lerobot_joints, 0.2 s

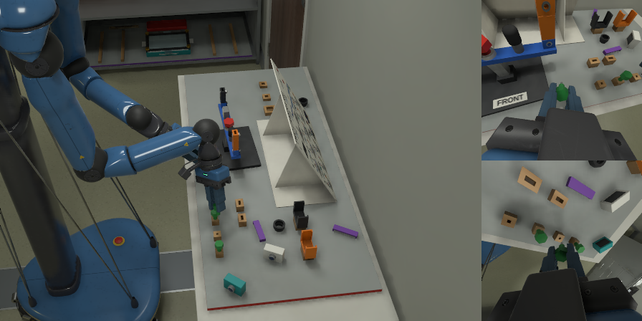R joints -7 3 102 -24 -102 -40, 461 -263 116, 7 -39 -92, 64 -69 34, 20. L joints -50 -13 104 -35 -48 41, 424 -48 109, 77 -23 -60, -34 -94 -7, 20. Torso joints 751. Base. Camera 387 -1350 1348, 9 71 -70, 99 -12 0
{"right_j1.pos": -7.0, "right_j2.pos": 2.8, "right_j3.pos": 102.0, "right_j4.pos": -24.1, "right_j5.pos": -102.5, "right_j6.pos": -39.8, "right_grip.pos": 22, "left_j1.pos": -49.6, "left_j2.pos": -13.1, "left_j3.pos": 104.1, "left_j4.pos": -35.3, "left_j5.pos": -48.4, "left_j6.pos": 41.3, "left_grip.pos": 22, "t1.pos": 750.6, "forward.pos": 0.0, "left.pos": 0.0, "turn_left.pos": 0.0}

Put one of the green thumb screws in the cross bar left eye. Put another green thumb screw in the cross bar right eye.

{"right_j1.pos": -12.1, "right_j2.pos": 1.9, "right_j3.pos": 101.3, "right_j4.pos": -30.7, "right_j5.pos": -100.7, "right_j6.pos": -47.8, "right_grip.pos": 10, "left_j1.pos": -48.0, "left_j2.pos": -19.0, "left_j3.pos": 101.4, "left_j4.pos": -58.6, "left_j5.pos": -38.8, "left_j6.pos": 69.0, "left_grip.pos": 10, "t1.pos": 750.6, "forward.pos": -0.2, "left.pos": 0.0, "turn_left.pos": 0.0}
